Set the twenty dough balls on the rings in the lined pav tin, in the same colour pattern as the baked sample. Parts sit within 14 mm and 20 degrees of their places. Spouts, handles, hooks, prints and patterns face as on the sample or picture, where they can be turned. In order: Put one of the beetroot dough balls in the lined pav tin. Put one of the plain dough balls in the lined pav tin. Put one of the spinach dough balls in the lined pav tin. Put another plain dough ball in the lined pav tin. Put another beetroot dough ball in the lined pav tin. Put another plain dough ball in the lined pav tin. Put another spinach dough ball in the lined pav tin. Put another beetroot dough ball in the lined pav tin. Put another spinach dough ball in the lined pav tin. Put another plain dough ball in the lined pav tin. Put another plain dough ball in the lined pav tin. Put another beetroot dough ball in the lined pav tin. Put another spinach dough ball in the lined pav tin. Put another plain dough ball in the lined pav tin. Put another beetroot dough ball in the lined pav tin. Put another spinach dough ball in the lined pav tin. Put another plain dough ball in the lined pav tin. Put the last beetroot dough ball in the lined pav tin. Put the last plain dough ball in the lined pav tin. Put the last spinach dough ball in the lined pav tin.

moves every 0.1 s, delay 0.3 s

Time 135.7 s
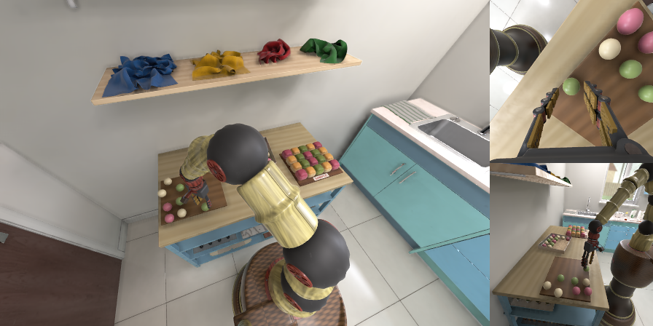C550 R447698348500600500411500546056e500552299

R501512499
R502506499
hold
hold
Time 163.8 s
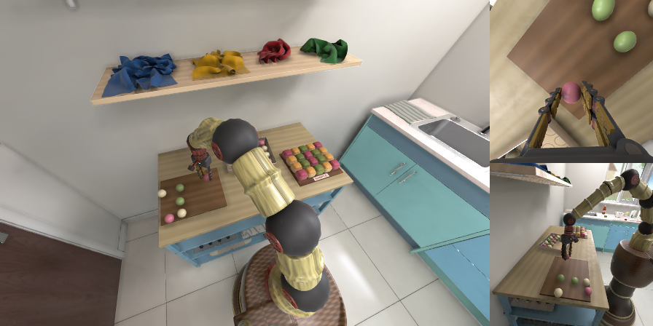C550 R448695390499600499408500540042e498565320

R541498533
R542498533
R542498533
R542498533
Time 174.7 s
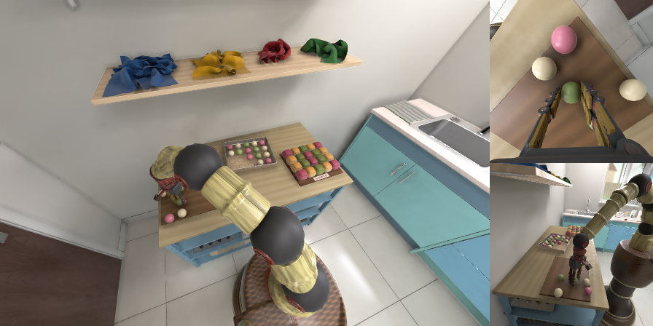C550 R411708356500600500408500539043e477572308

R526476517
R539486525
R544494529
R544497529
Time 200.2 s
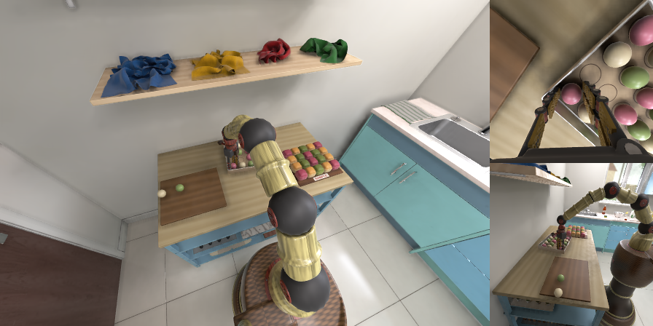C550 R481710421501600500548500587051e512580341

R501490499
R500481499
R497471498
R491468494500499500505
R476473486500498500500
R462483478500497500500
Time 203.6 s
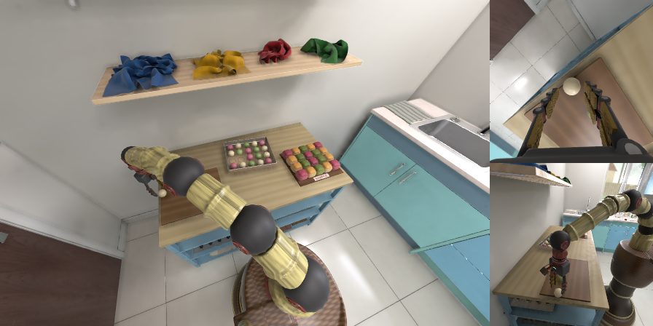C550 R381698368500600500529500596056e463590313

R502511499
R502505499
R502501499
hold
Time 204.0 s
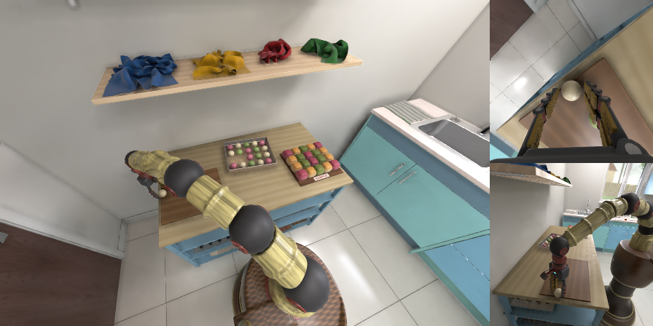C550 R381706368500600500529500596056e462594314

hold
R501497499501500500489
hold
R502498499500500500500
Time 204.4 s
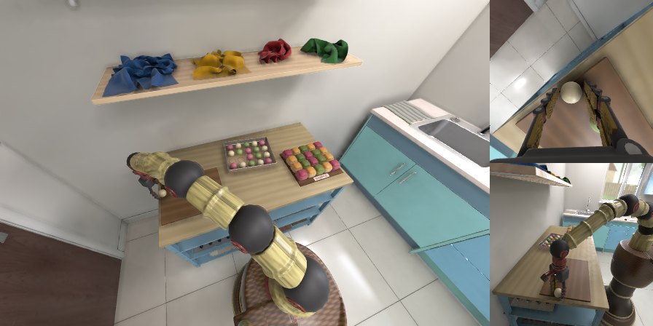C550 R381708368500600500529500596056e462595315

R502498499
hold
hold
R501498499500500500497
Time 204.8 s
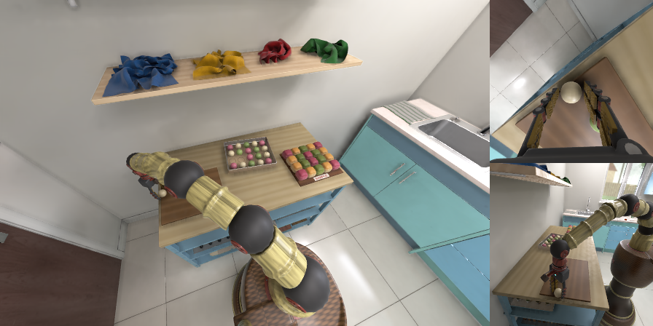C550 R381708368500600500529500596055e462595315

hold
hold
R502498499
hold
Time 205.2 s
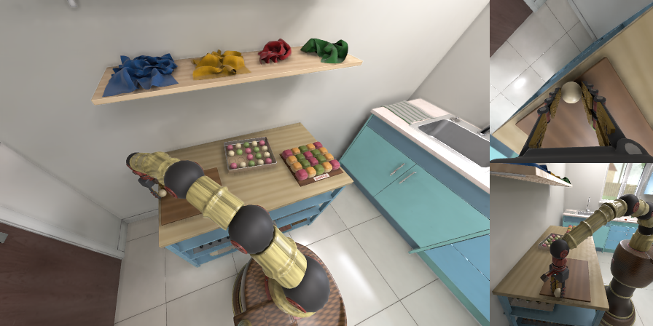C550 R381708368500600500529500596044e462595315

R502498499500500500497
R502498499500500500496
R502498499500500500490
R501498499500500501510
hold
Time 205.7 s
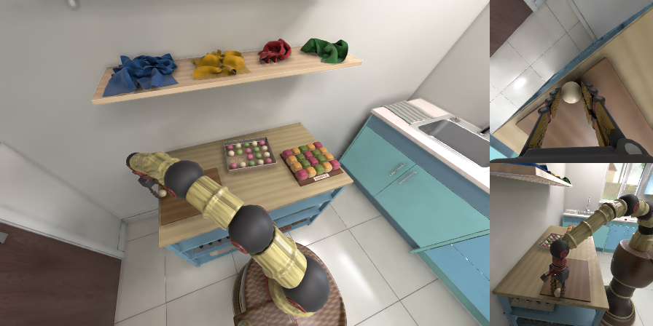C550 R381708368500600500529500596043e462595315

R502498499500500500500
R502498499500500500506
hold
hold
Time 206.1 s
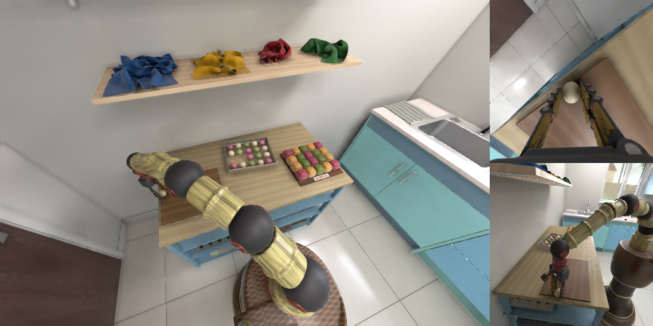C550 R381708368500600500529500596037e462595315

hold
hold
hold
hold
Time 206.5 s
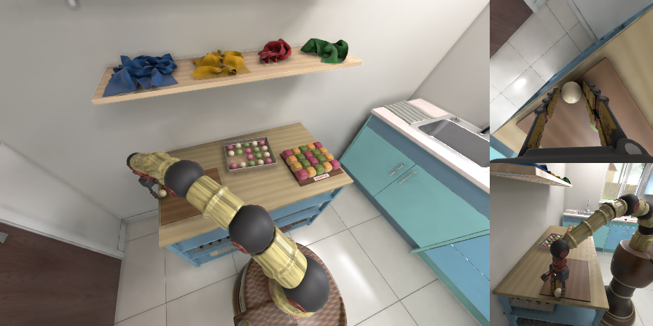C550 R381708368500600500529500596052e462595314

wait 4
R501489500
R502480500
R507472503500501500500
R516470508500502500500
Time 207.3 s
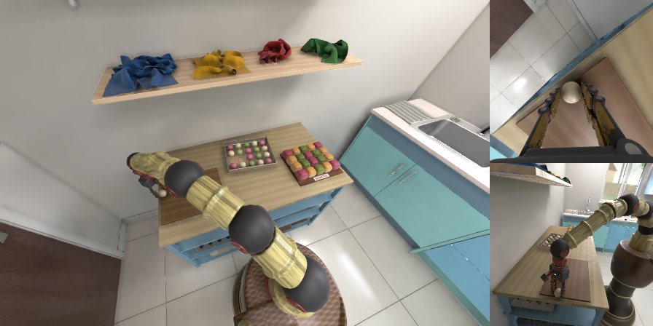C550 R381708368500600500529500596043e462595315

R530477519500503500500
R542487527500504500500
R548494530500505500500
R547496530500505500500
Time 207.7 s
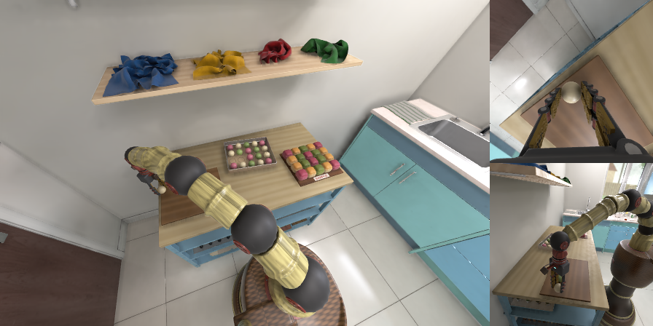C550 R384698370500600500531500595043e465588314

R547498529500505499500
R547498529500505499500
R548498530500505499500
R548497530501505500500
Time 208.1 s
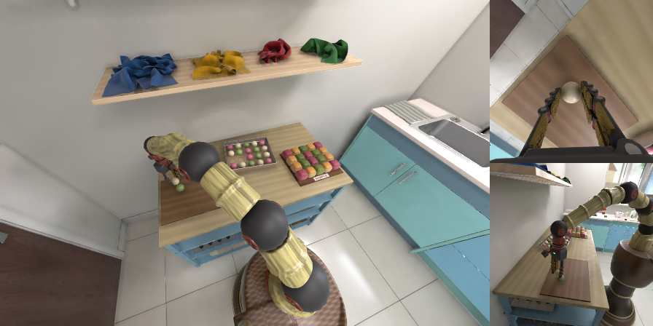C550 R403695383499600500537500593043e475581320

R548498530501505500500
R547498530500505500500
R547498530500505499500
R547497530500505499500
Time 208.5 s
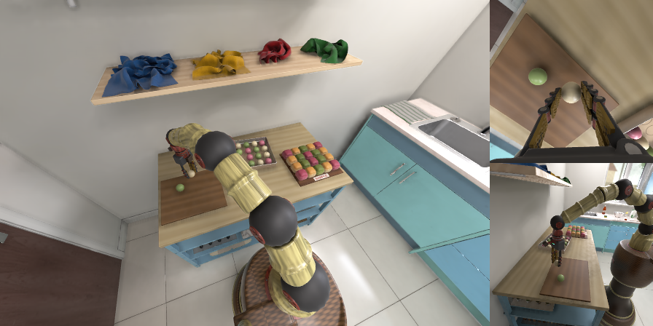C550 R423695396500600500544500590043e486577326

R547498530500505499500
R548498530501505500500
R548498530501505500500
R547499529501505500500
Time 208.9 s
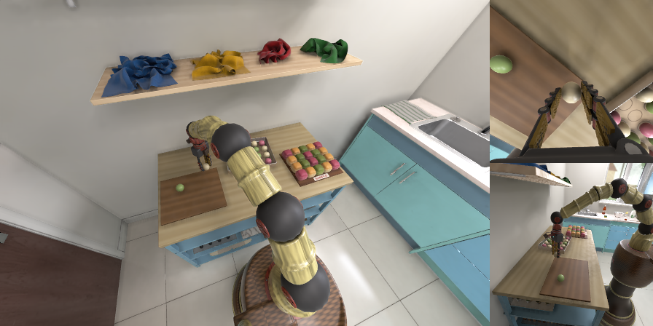C550 R443695410500600499551501586043e495577332

R547501529500505499500
R545503529500505499500
R537506524501504500500
R527509516501503500500
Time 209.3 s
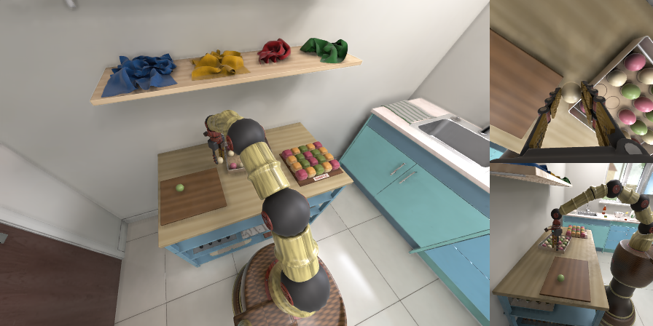C550 R463696423499600500557500582043e505578339

R515507507
R506503502
hold
R501499499
